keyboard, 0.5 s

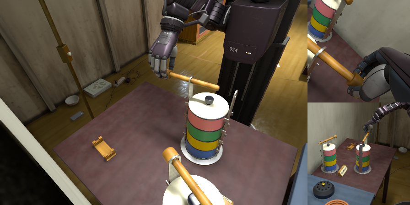R 21 290 454, 3 100 3, -58 4 -81, 20, tips 12 22 105, 18 55 105, 3 55 106, -10 50 102, -23 52 92. Base. Camera 564, -5 67 74, 100 7 0

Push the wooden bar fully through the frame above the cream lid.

> d6 r1 k15 j11 x15
